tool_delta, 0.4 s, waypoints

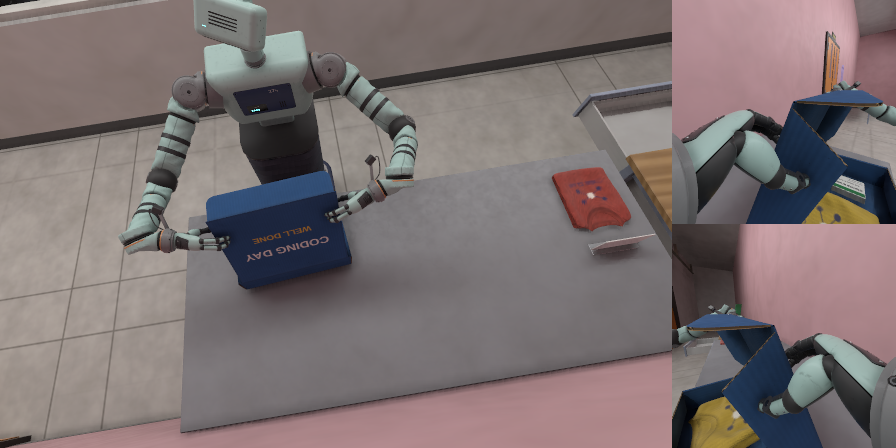R -377 819 332, 65 59 48, 73 -31 -60, 55, tips 12 5 104, 18 72 106, 3 73 105. L -54 819 408, -79 60 13, 38 32 87, 55, tips 13 -5 104, 18 -72 106, 3 -73 105. Base. Camera 1889, -5 92 40, 100 6 0

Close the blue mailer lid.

R502503507492500503496t501504500i500500500m500500500 L502497506507500497498t500498500i500500499m500500500 B500501500
